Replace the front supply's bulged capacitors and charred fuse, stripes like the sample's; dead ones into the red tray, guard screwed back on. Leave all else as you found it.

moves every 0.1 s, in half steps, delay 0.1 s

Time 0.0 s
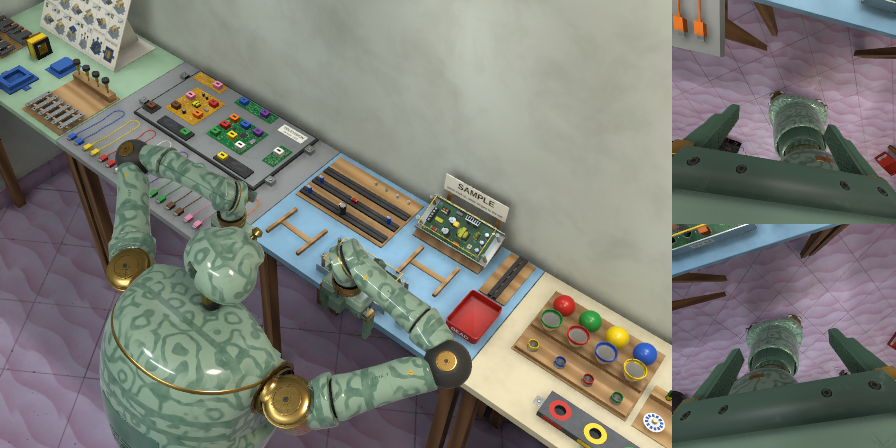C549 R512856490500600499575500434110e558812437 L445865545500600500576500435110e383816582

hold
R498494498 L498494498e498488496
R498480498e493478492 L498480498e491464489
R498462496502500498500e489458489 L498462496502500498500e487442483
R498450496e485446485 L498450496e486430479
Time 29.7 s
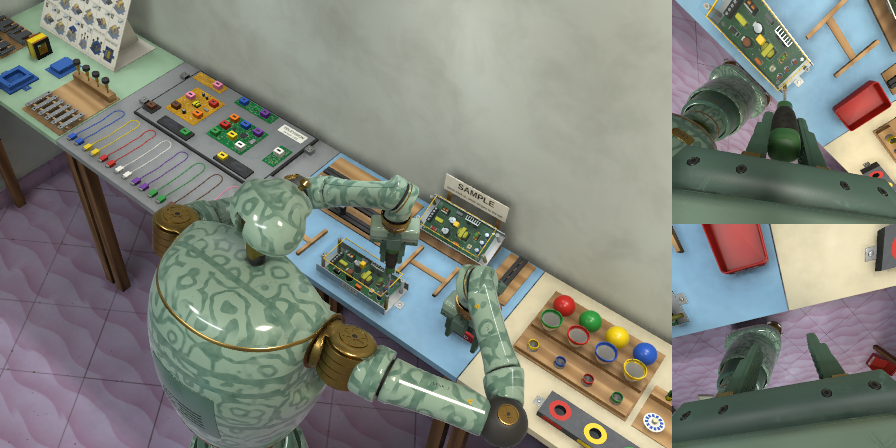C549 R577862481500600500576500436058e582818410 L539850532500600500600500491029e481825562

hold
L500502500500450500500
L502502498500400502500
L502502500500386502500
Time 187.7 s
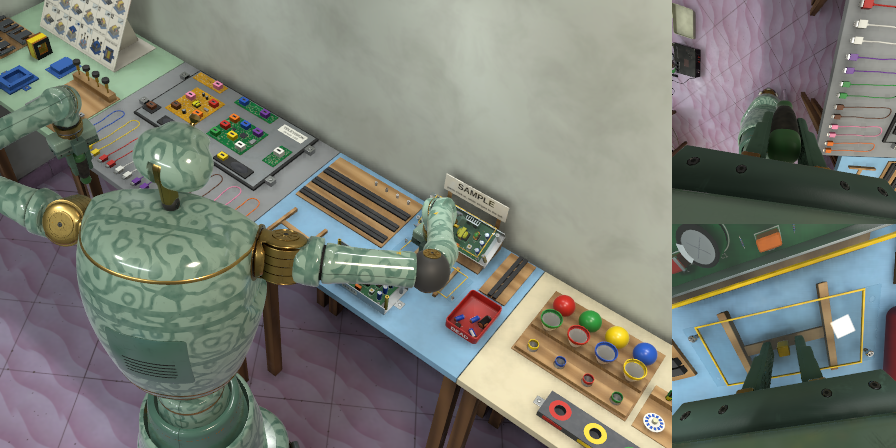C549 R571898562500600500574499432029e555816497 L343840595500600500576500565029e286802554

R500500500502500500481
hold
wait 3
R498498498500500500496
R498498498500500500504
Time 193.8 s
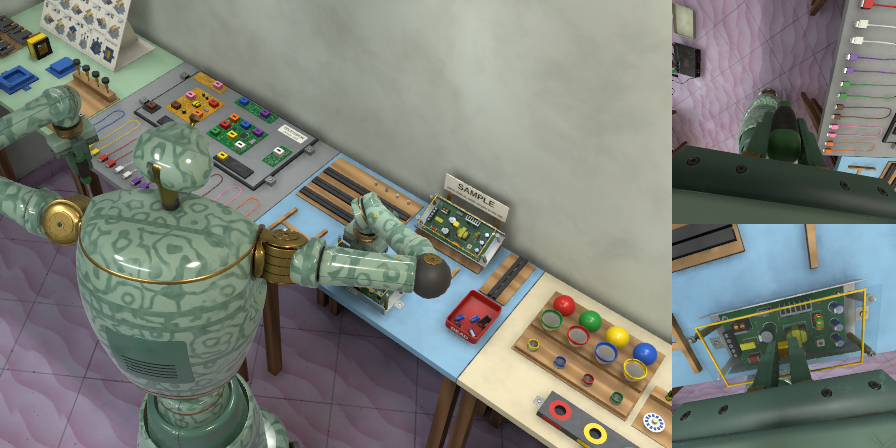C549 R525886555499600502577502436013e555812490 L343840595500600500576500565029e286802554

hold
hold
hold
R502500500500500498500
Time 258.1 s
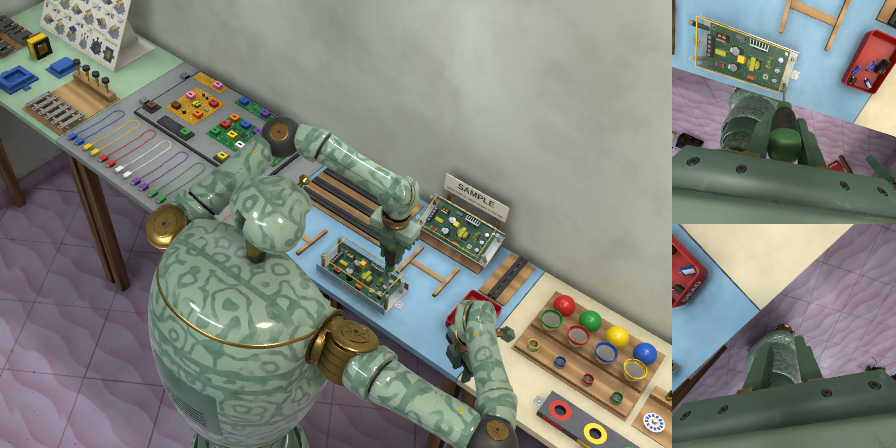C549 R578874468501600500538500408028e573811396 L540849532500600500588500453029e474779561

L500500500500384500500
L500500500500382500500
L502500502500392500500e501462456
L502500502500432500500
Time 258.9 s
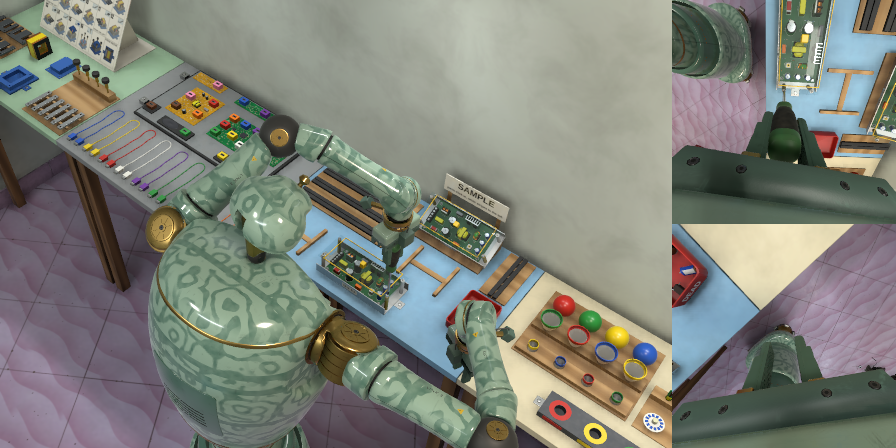C549 R578874468501600500538500408028e573811396 L540849532500600500576500565029e474769551

hold
L500504500
L500510500
hold
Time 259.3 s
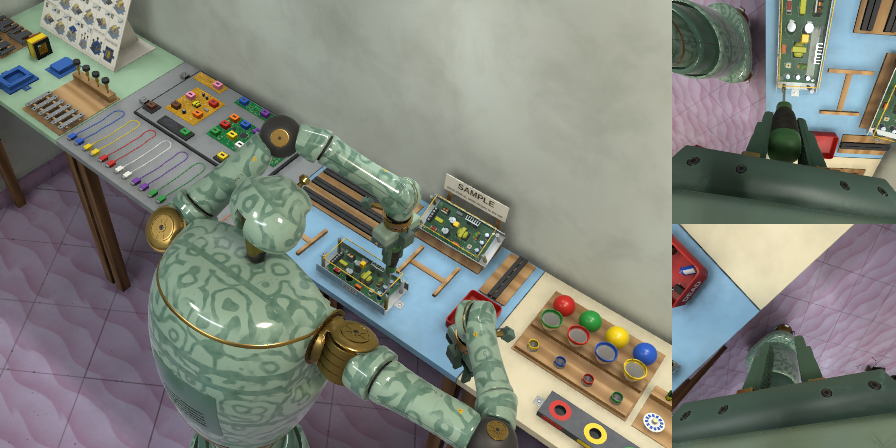C549 R578874468501600500538500408028e573811396 L540850532500600500576500565029e475769551

hold
L498504498500548498500e500524530
L498504498500598498500
L498504500498614500500
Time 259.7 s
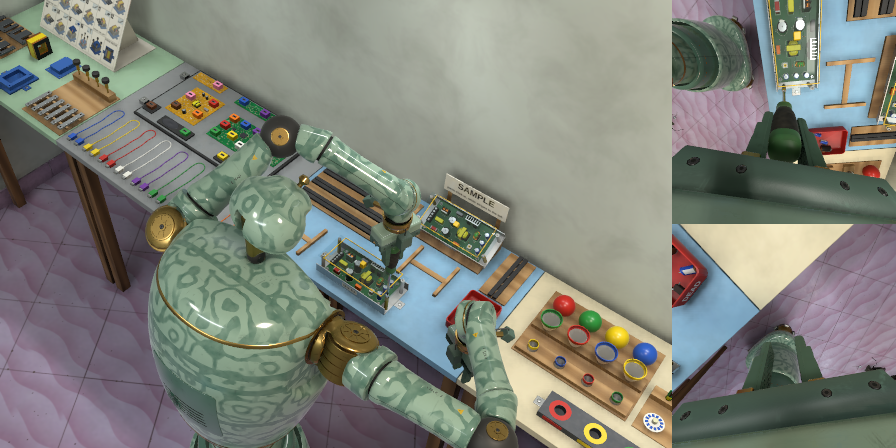C549 R578874468501600500538500408028e573811396 L540850532500600501590499544029e475771553

L498504500498616500500
L498504500498616500500
L498504500498616500500
L498504500498618500500
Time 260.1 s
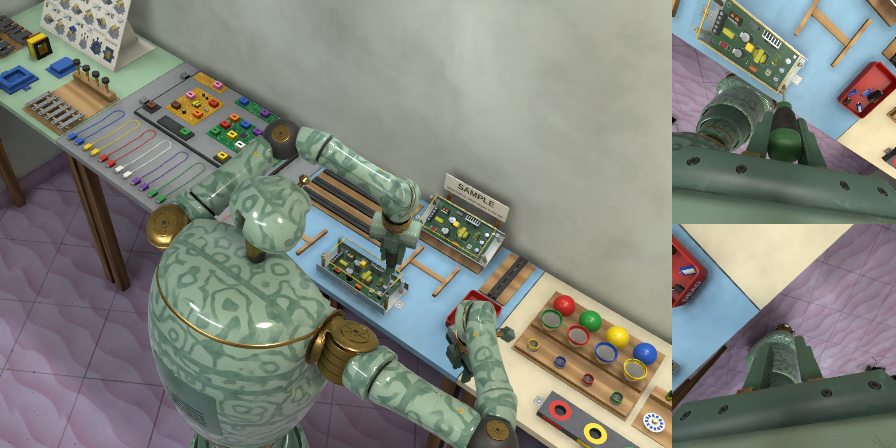C549 R578874468501600500538500408028e573811396 L540850532500600500591500460029e475781561

L498504500500618500500
L498504500500616500500
L498504500498616500500
L498504500498618500500
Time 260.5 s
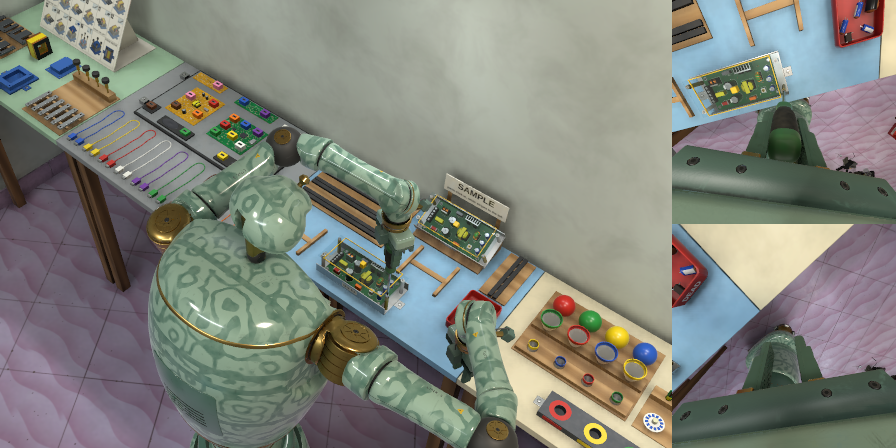C549 R578874468501600500538500408028e573811396 L540850533500600501527500404029e476791566

L498504500500618500500
L500504500500616500500
L500502500498616500500
L500502500498618500500
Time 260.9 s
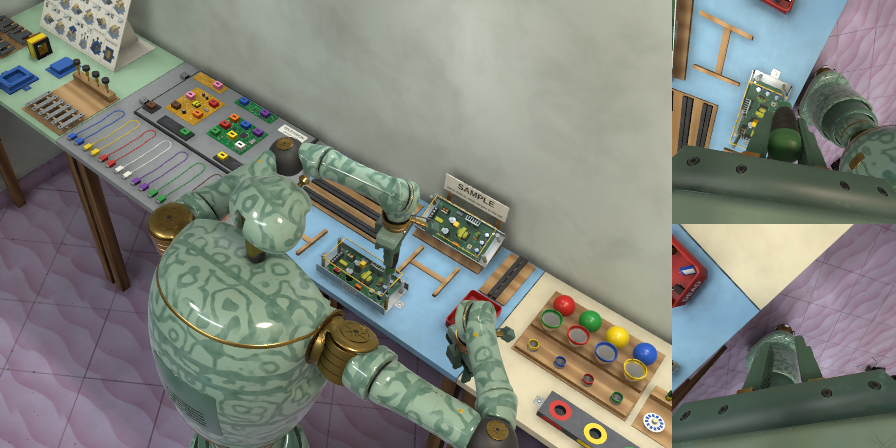C549 R578874468501600500538500408028e573811396 L540850533500600501443500418029e477800568

L500502500500618498500
L498502500500616498500
L500502500500616498500
L500502498500618500500
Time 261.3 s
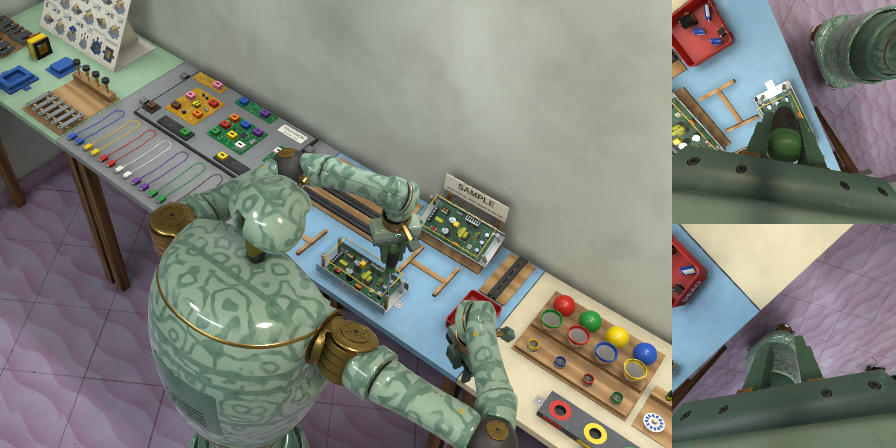C549 R578874468501600500538500408028e573811396 L540851533500600500402500481029e478809568

L500502498500618500500
L500502498498614498500e504530494
L500502500498616498500e500514500
L500502498500616500500e500506500
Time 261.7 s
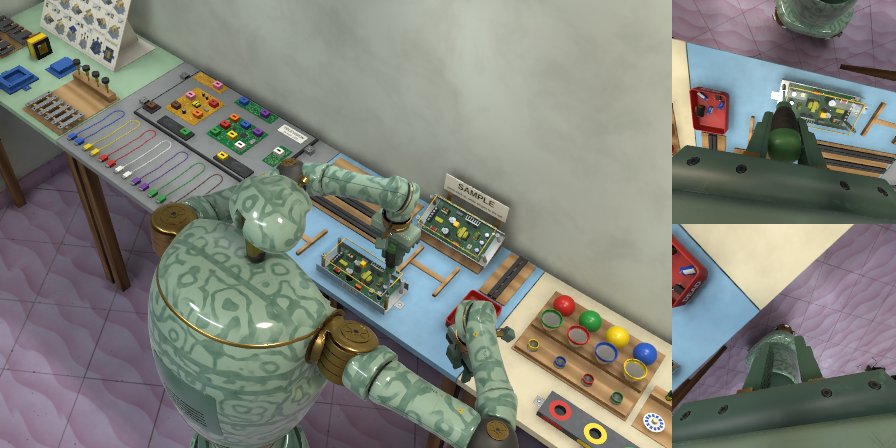C549 R578874468501600500538500408028e573811396 L540851533500600500430500572029e479816566

L500504498500616500500e500506500
L500504498500616500500e498502500
L498504498500616500500e498504500
L498504498500616500500e500508500
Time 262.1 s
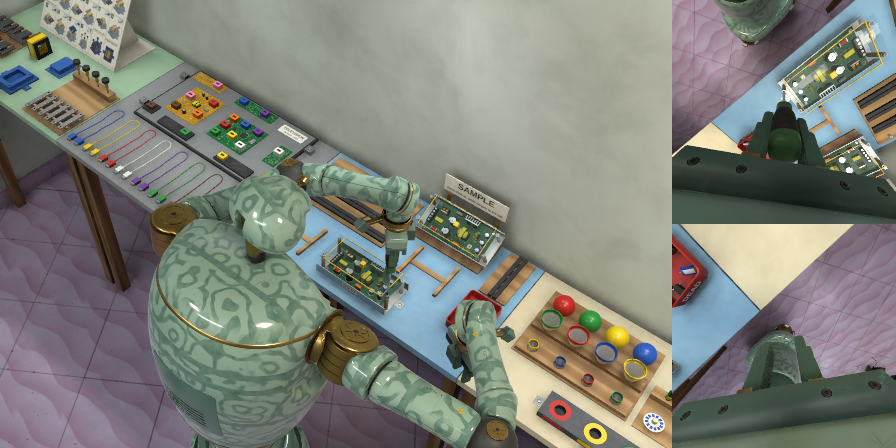C549 R577874468501600500538500408028e573811396 L540851533500600500511500599029e479816566

L500504498500618500500e502514498
L498504498500616500500
L498504498500614500500
L498504500500616500500
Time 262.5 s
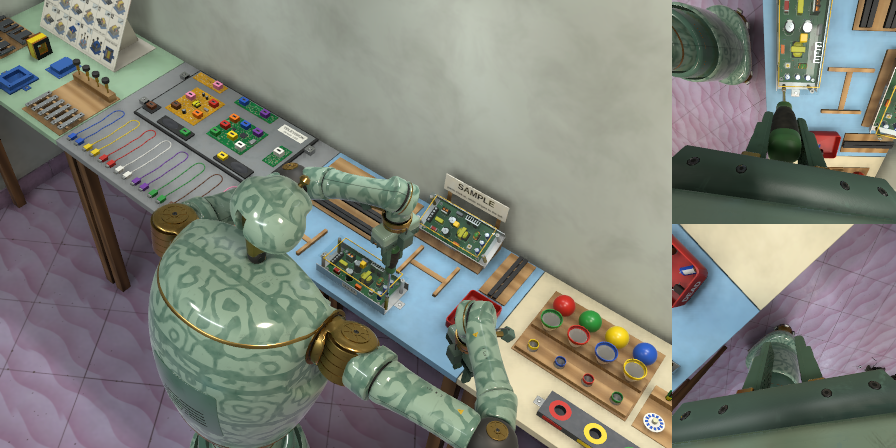C549 R578874468501600500538500408028e573811396 L540851533500600501584499554029e480819565

L498504500498606500500
L498504500498568500500
hold
hold
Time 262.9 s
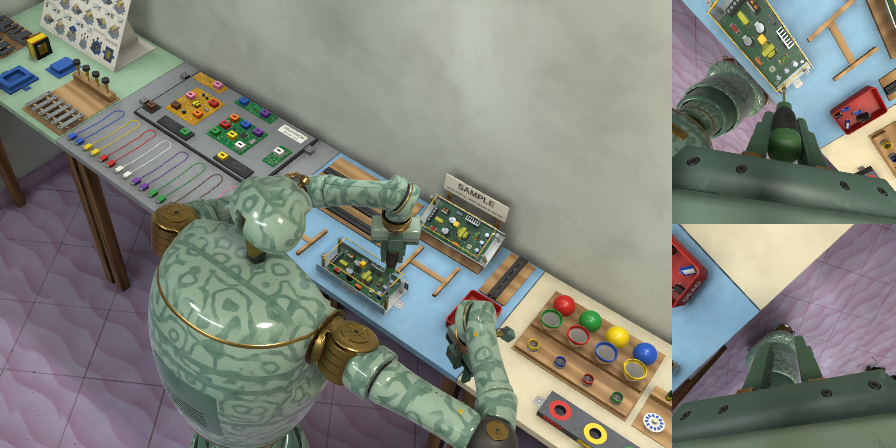C549 R578874468501600500538500408028e573811396 L540851533500600500600500496029e481824563

hold
L500494498
L498486498498492500500
L498486498498450500500
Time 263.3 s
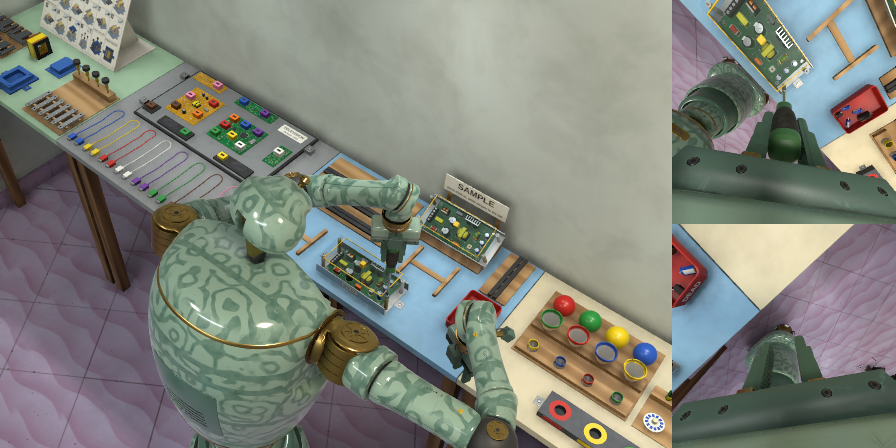C549 R578875468501600500538500408028e573811396 L540850533500600500600500495029e481824563

L498492500500406500500e495470512
L500494500500388500500e495468512
L500496500500384500500
L500498500500382500500
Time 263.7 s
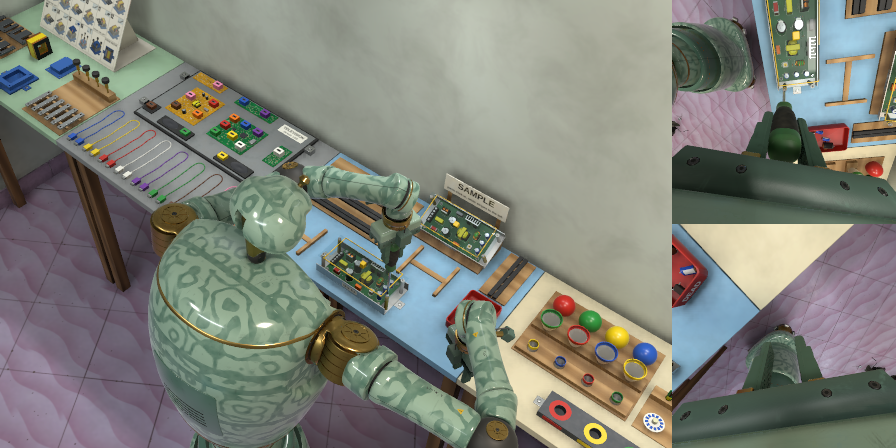C549 R578875468501600500538500408028e573811396 L540849532500600500580500560029e480818565

L500498500498382500500
L500498500498384500500
L500496502500382500500
L500496502500384502500
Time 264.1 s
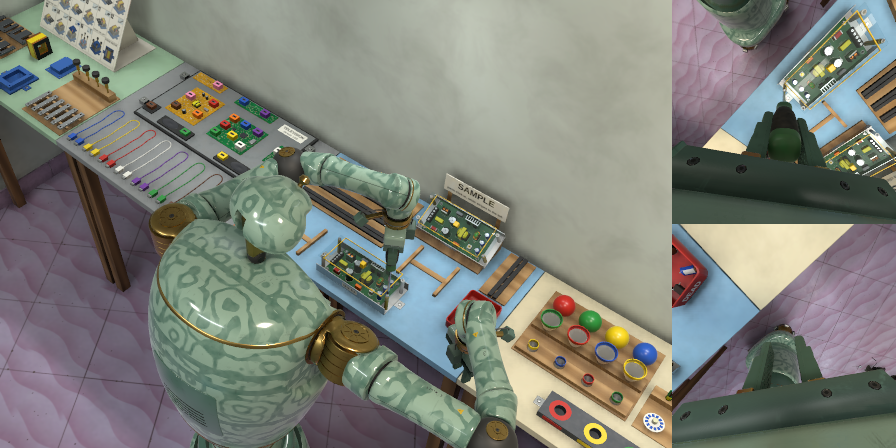C549 R578874468501600500538500408028e573811396 L540849533500600500502500600029e478808568

L498498500498384502500
L498500500500384500500
L498500502500382500500
L500500502500384500500
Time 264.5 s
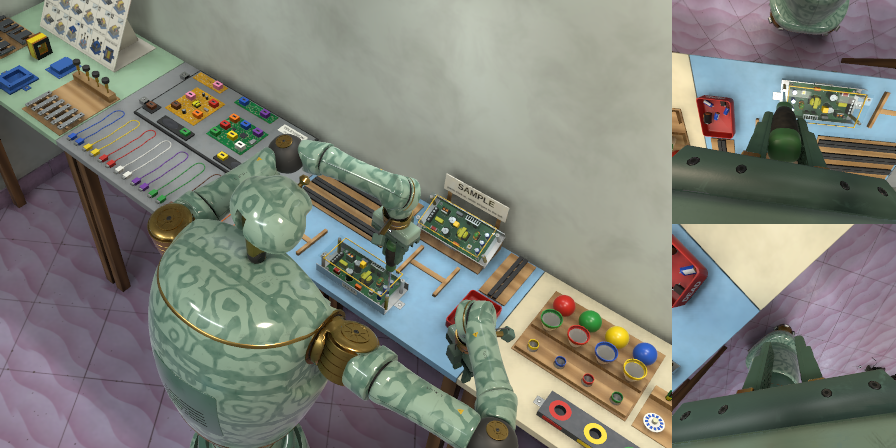C549 R578874468501600500538500408028e573811396 L540849533500600500423500564029e477798568

L500500500500394500500
L498498500500434500500
L498498500500476500500
hold
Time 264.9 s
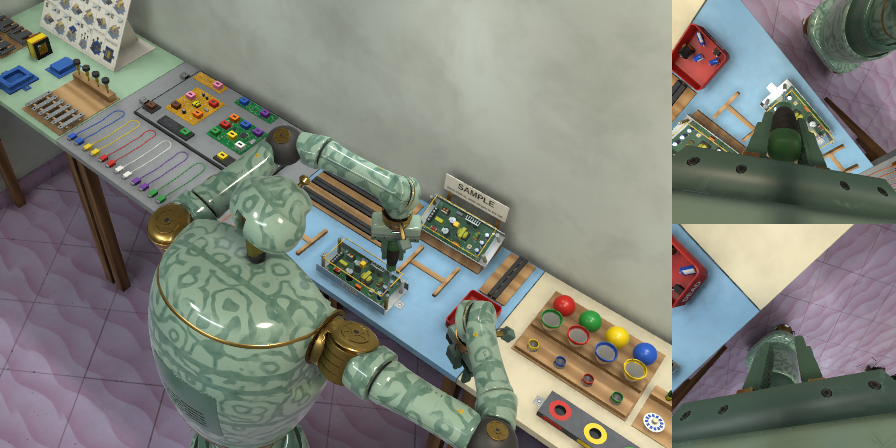C549 R578874468501600500538500408028e573811396 L540849533501600500400501506029e475790566

hold
L498498496
hold
hold
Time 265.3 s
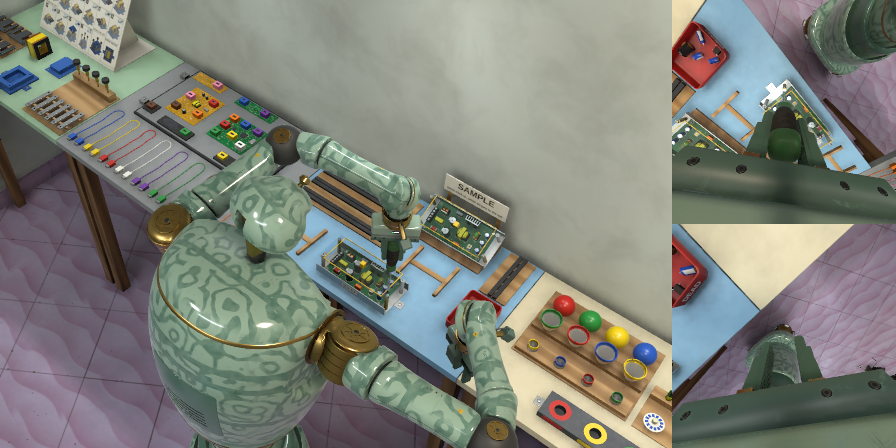C549 R578874468501600500538500408028e573811396 L540849533501600500400501505029e475790566

hold
L498500498
L498504498
L498510498
L498512498
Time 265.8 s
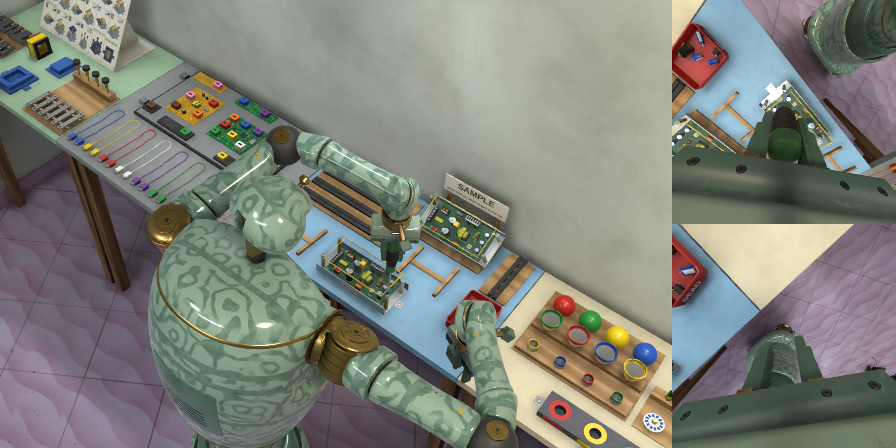C549 R578874468501600500538500408028e573811396 L540849533501600500400501506029e476790566

L500508500
hold
hold
L500502500498534500500
L500502500498570500500
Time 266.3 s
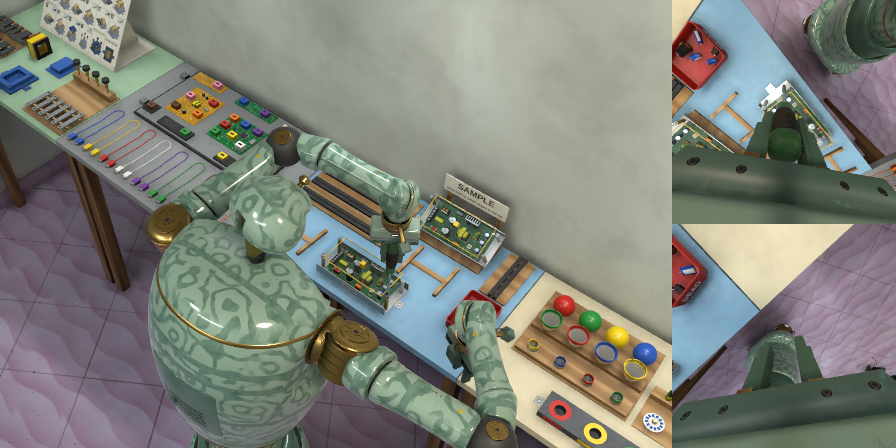C549 R578874468501600500538500408028e573811396 L540851533501600500400501506029e476791566

L498502500500580500500
L498502498500582500500
L498502500500580500500
L500502500498576500500
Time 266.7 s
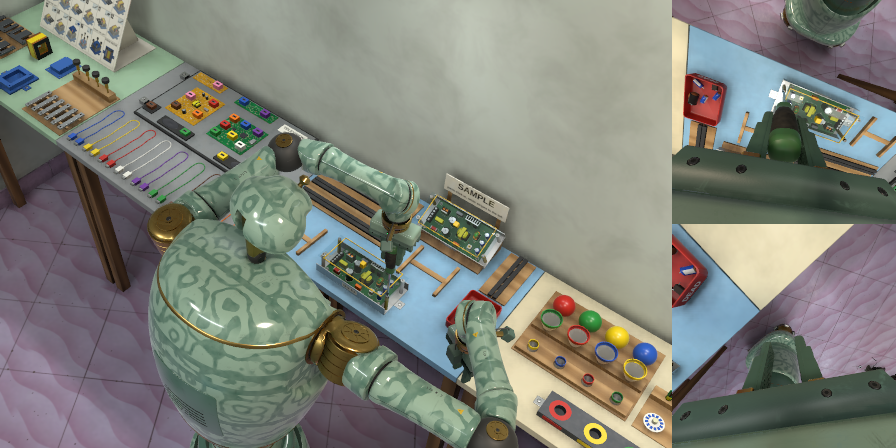C549 R578874468501600500538500408028e573811396 L540851533500600501419500558029e477797568

L500502500498548500500
hold
hold
L498502498500544500500
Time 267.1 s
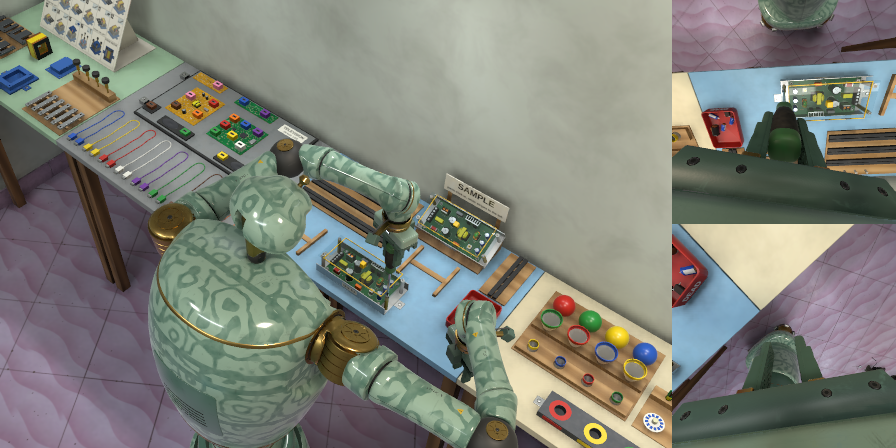C549 R578874468501600500538500408028e573811396 L540851533500600500444500583029e477802568

L498502498500588500500
L498502500498602500500
L498502500498598500500
L498502498498562500500
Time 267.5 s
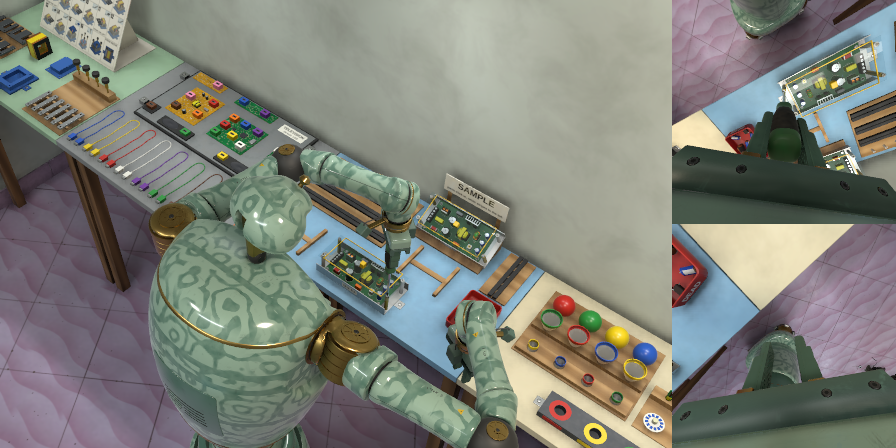C549 R578875468501600500538500408028e573811396 L540851533500600500492500600029e478807568

L498502498500524500500
hold
hold
R493492511505508512530 L498492500
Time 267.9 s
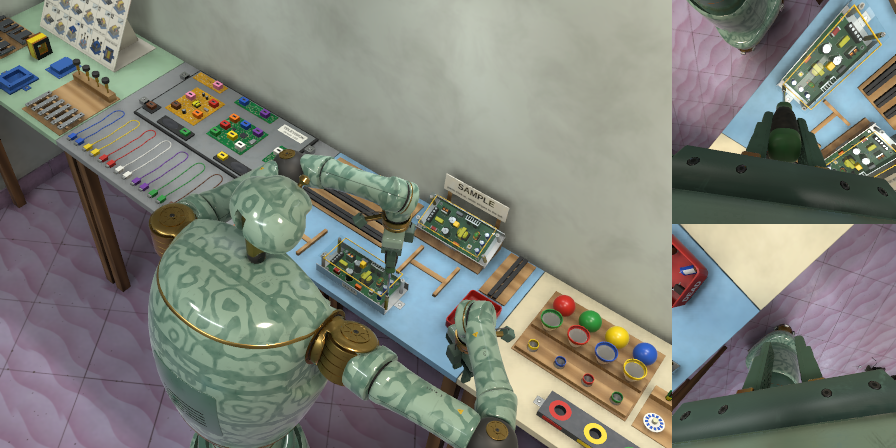C549 R578874468501600500538500408028e573811396 L540851533500600500519500598029e478810568

R486486523508518528500 L500482498498498500500
R480478535511526539500 L504468496498472500500
R475472542513530545500 L512466493500444500500
R475468546513532549500 L529480490500432500500
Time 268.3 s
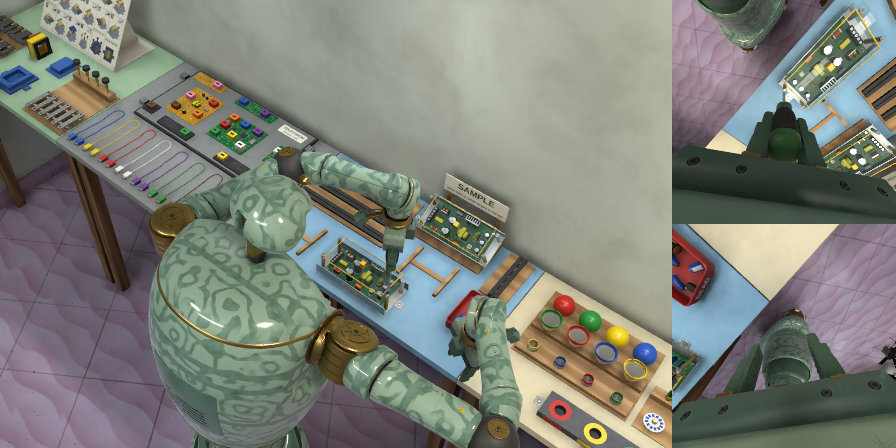C549 R575872472483598506526511404058e575812397 L540847533500600499510501599029e478807567

R477468548513534549500 L545492485500430500500
R477468548516534551500 L541504485500430500500
R477466546516532551500 L523512490502436500500
R477466548515534549500 L510508497500460500500
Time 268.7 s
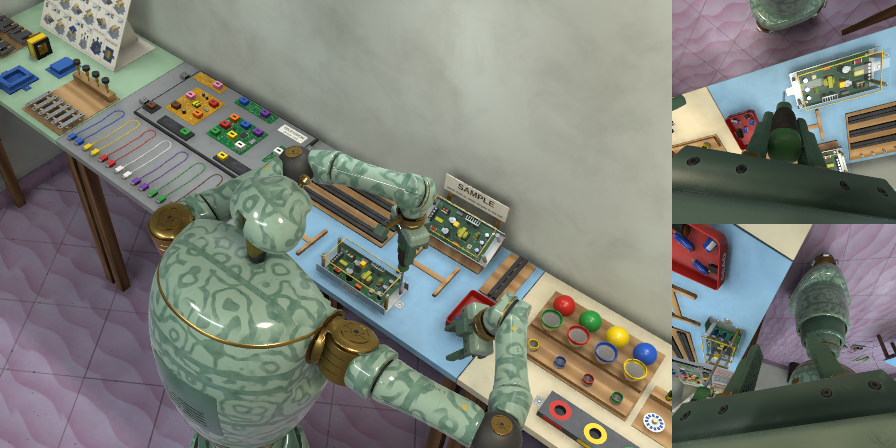C549 R570865483452584525493525403058e576813400 L548846530500600499458500591029e483800560

R479464550515534549500 L502502500500486498500
R481464547516534551500
R483464547514534551500 L498498498500500500500
R485462547513534549500
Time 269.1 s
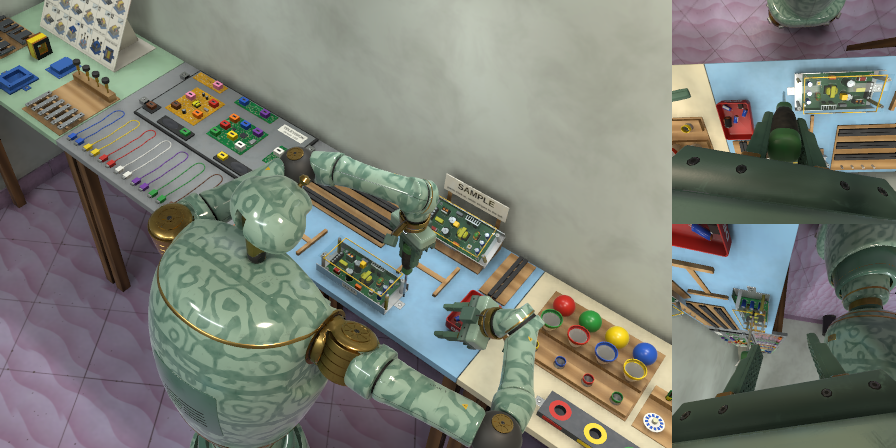C549 R566857494434558548459526413058e577814400 L549847529501600500442500582029e483799559

R485464545515532547500
R487468539513528543500
R488474533511524535500
R488478531510520529500
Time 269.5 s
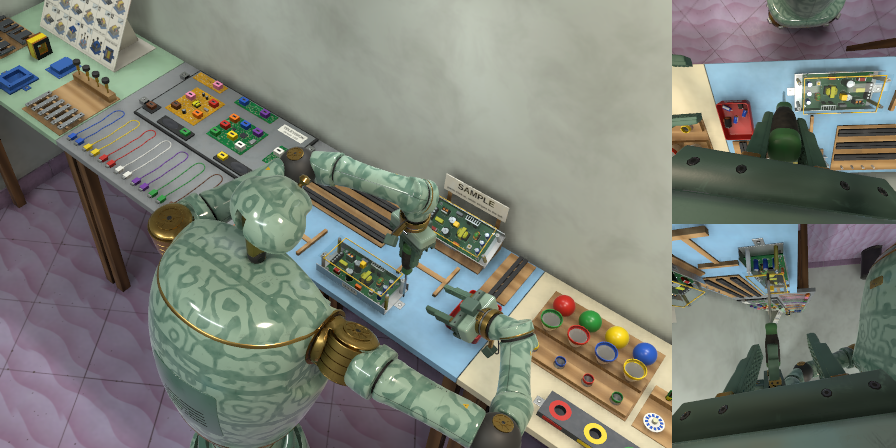C549 R564850504433528569432515428058e577815400 L549847529500600500442500582029e483799558

R486478535510518527500
R479482544508516526500
R473488548505514520500
R471494544503508512500
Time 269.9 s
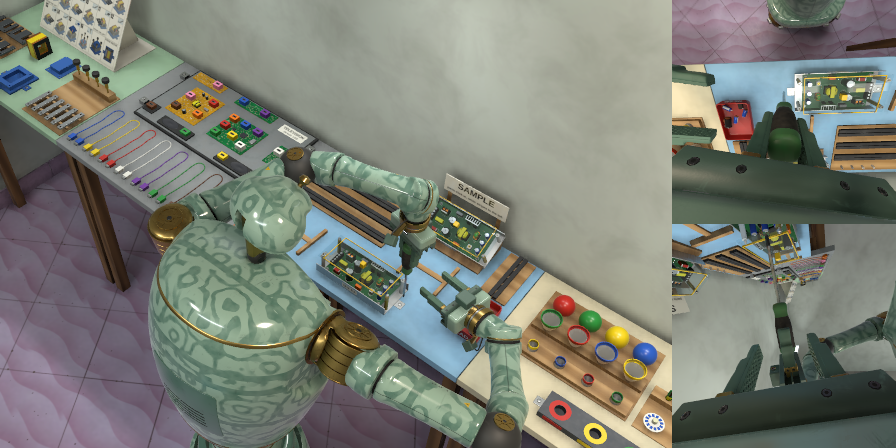C549 R561845512440510579421503439058e577817402 L549847529500600500442500582029e483799558

R474496536
R485498519
hold
hold
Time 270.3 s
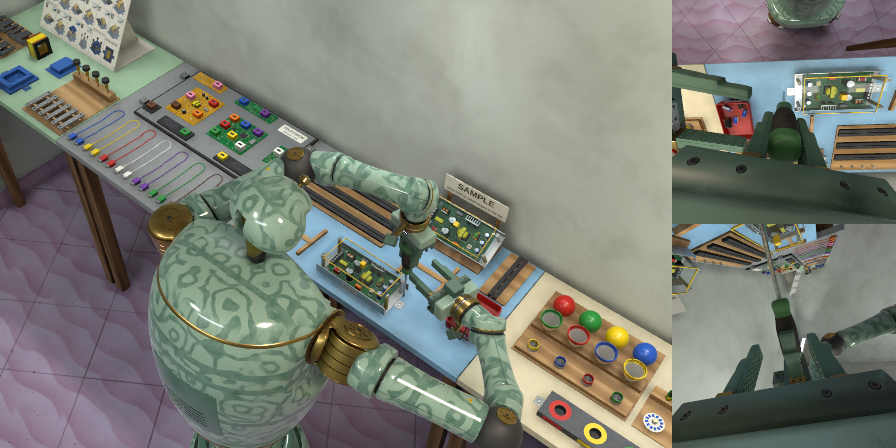C549 R556845520442505581419500442058e580821406 L549847529500600500442500582029e483799558

hold
R498500500
hold
R492500505
R479498514502500498500
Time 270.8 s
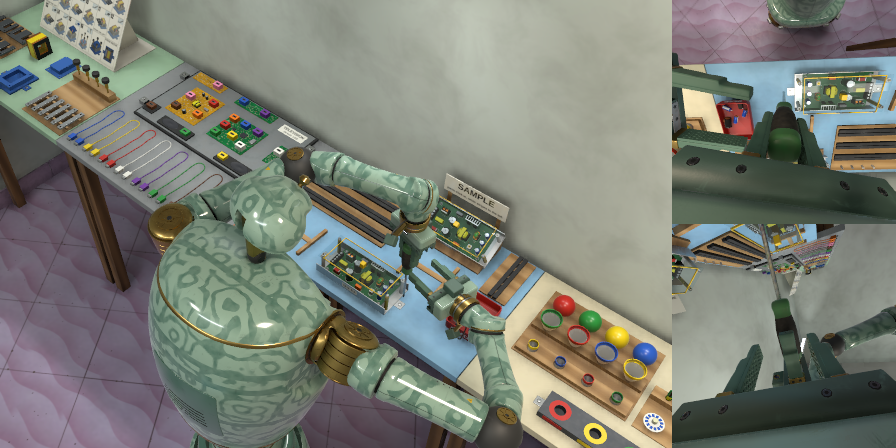C549 R556845520442506581418500442058e580821407 L549847529500600500442500582029e483799558

R470498524e509502519
R468500534e512508529
R472502536
R474502530
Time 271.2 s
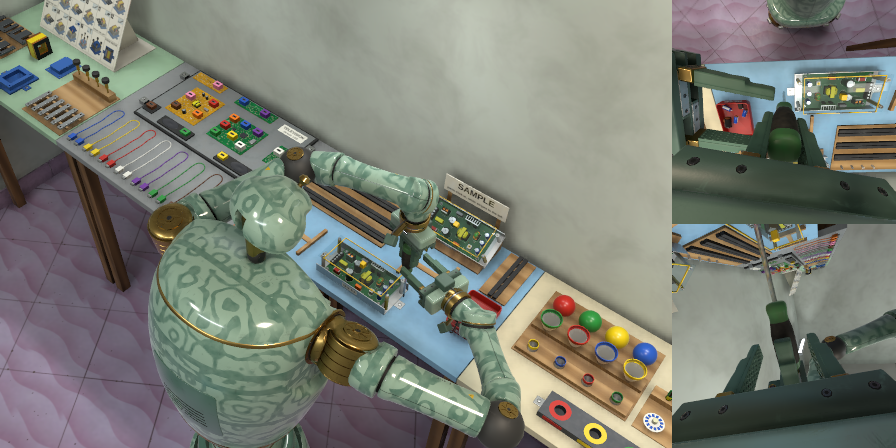C549 R551845526442505581418501442058e581822411 L549847529500600500442500582029e483799558

R483500521
hold
R498500500
R498498498500502500460
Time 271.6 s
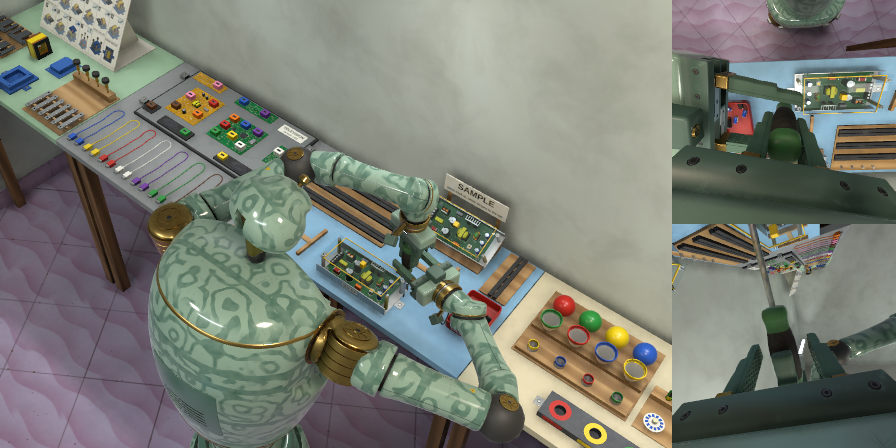C549 R547845531442505581419501442058e583825415 L549847529500600500442500582029e483799558

R498498498500500500460
R500500500500500500460
R498500500500500500490
R498500498500500500490
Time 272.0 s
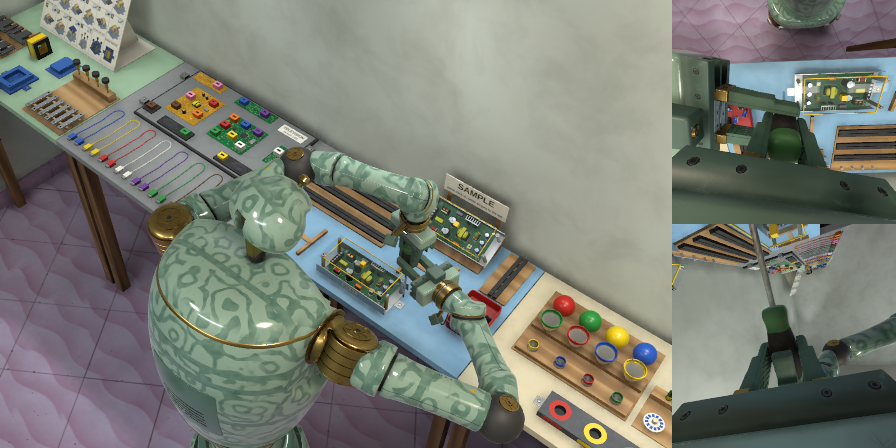C549 R547845530443505582418501442032e583825415 L549847529500600500442500582029e483799558

R498498498500500500490
hold
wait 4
L500500500500500500521
hold
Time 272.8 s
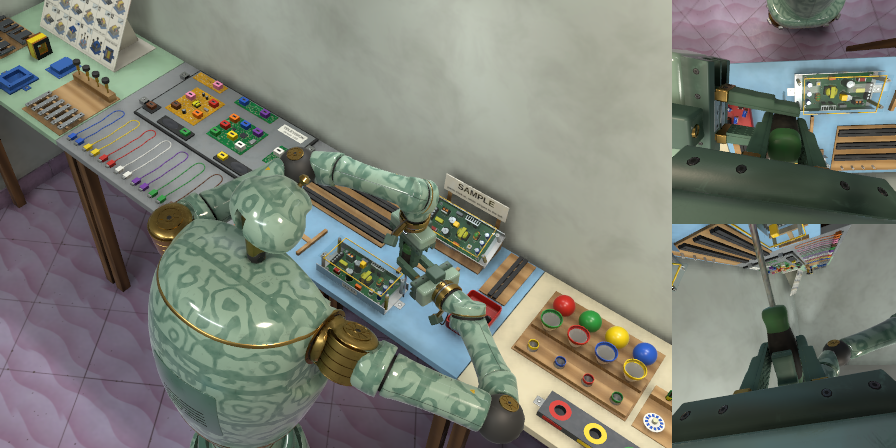C549 R547845530443505582418501443032e583825415 L549847529500600500443500582029e483799558

hold
hold
L498488498
L498468498
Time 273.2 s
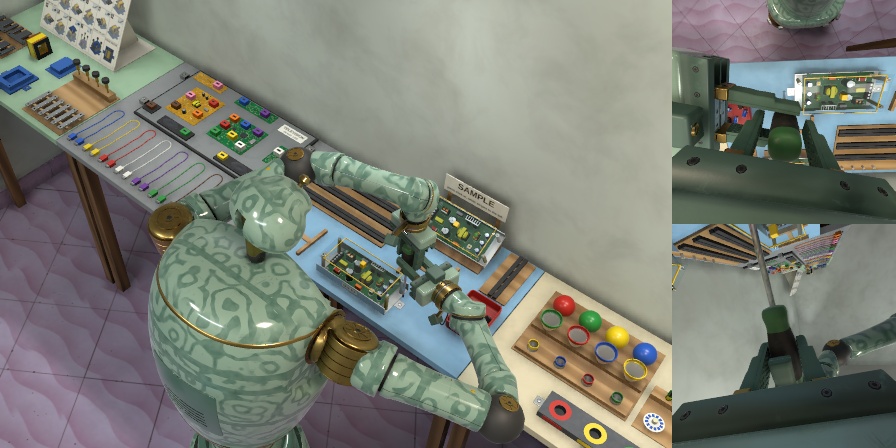C549 R547845530443505582418501442032e583825415 L550847529500600500442500582050e483799558

L498442500
L498420500
L478420504
L444438508
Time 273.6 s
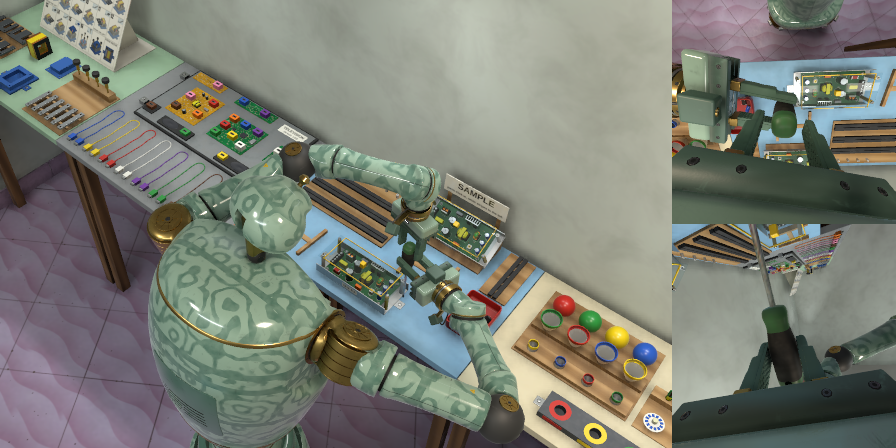C549 R547845530443505582418501443032e583825415 L549838529500600500442500582050e483792556

L419460514
L403478517
L401490517500500502500
L401492517
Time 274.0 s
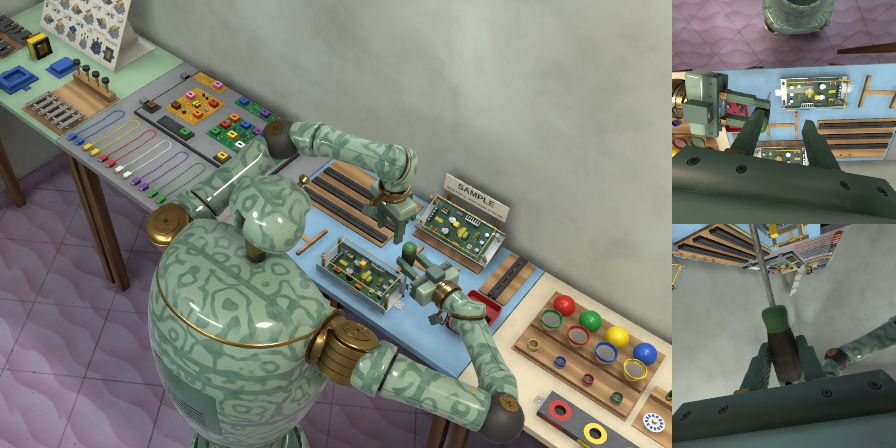C549 R547845530443505582418501443032e583825415 L534825532501600500443501582050e472784567

L417494514
L437496510
L460498505
L482500501
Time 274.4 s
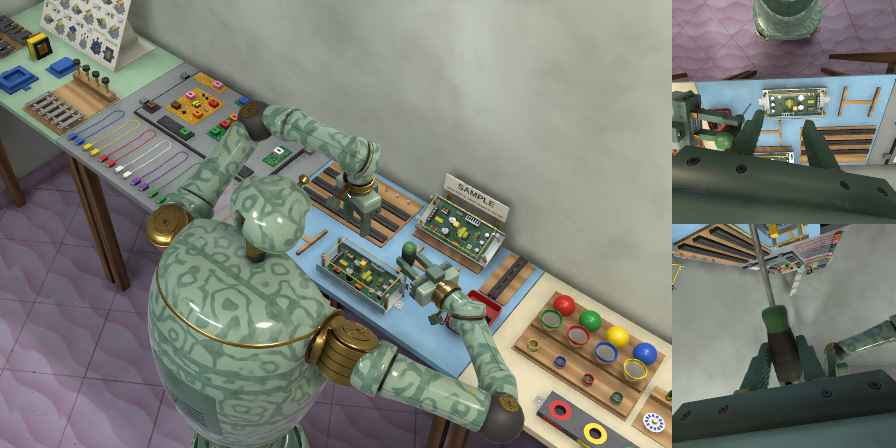C549 R547845530443505582418501443032e583825415 L516824535501600500443501582050e459781578

hold
hold
hold
R500518496487496487500
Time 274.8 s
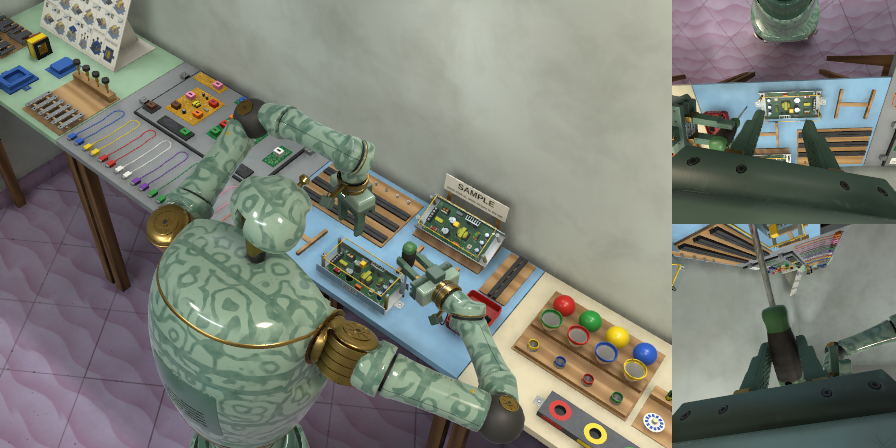C549 R547845530443505582418501443032e583825415 L514824536500600500443500582050e457781579

R501536492476494474500
R505550488468492466500
R507558485459490461500
R509560483457490457500
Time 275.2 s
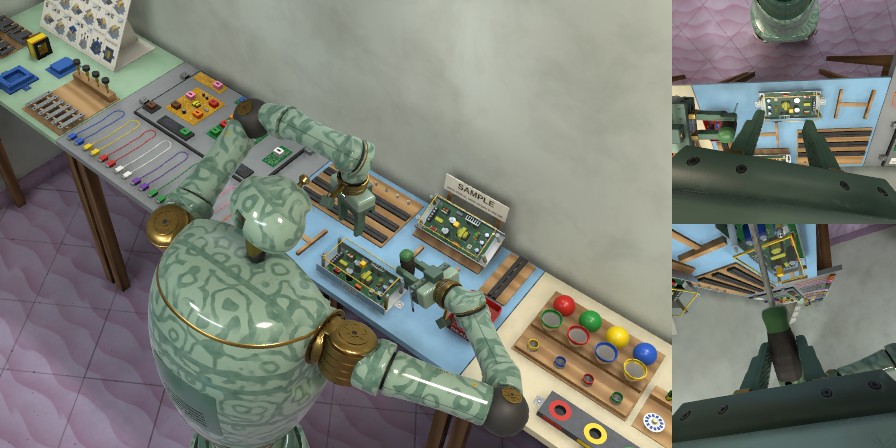C549 R547854528442532575422505437032e584820416 L514824536500600500443500582050e457781578

R511560483457490457500
R513562481457490455500
R515560481457490455500e512458557
R515556481459490457500e509456570
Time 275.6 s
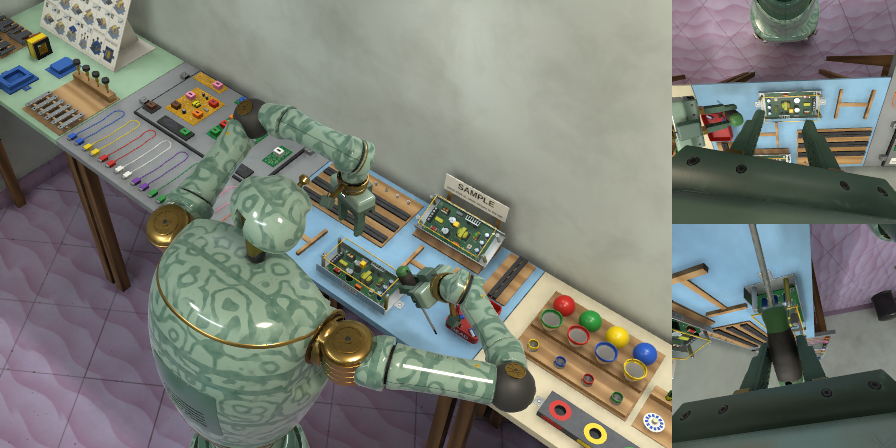C549 R550866525451567556429507430032e587812424 L514824536500600500443500582050e457781578

R515556479457490455500
R515552479459490457500
R515548481461490459500
R513544483465490464500
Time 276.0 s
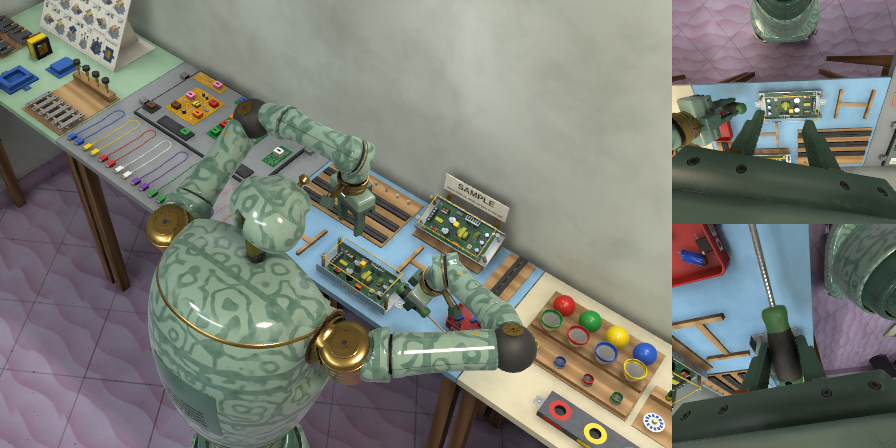C549 R554880520478594524437505422032e588803440 L514824536500600500443500582050e457781578

R509540485472492472500
R505546488478494477500
R503558490481496481500
R502560494489498489500
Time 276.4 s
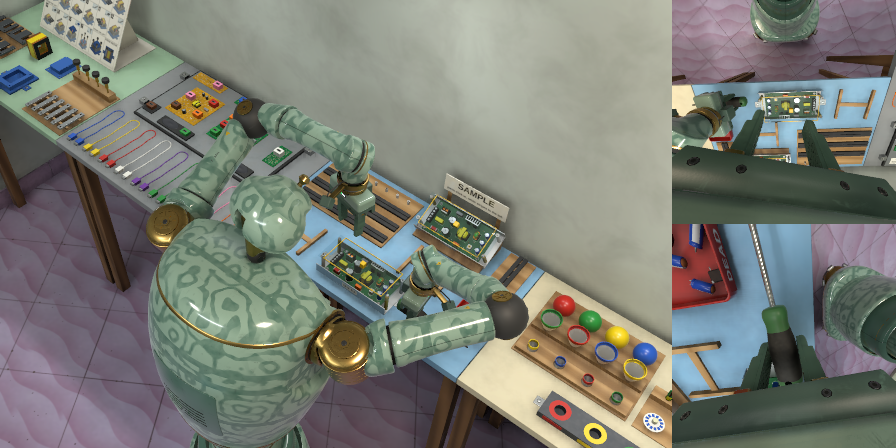C549 R556888517495600505442502418032e587799457 L514824536500600500443500582050e457781578

R500552498
R500538498e502534504
R498522498e502528500
R498510500e502514498
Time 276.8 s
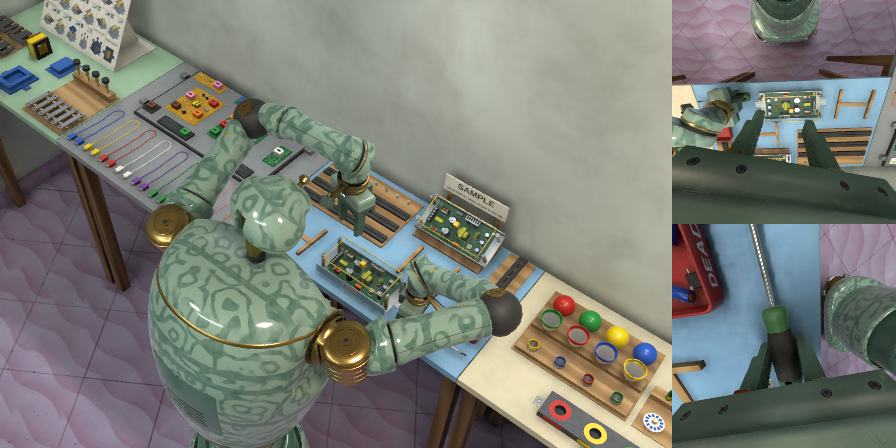C549 R556901516500600500443500418032e586806463 L514824536500600500443500582050e457781579

R498502500500500500520
hold
R500500500
hold
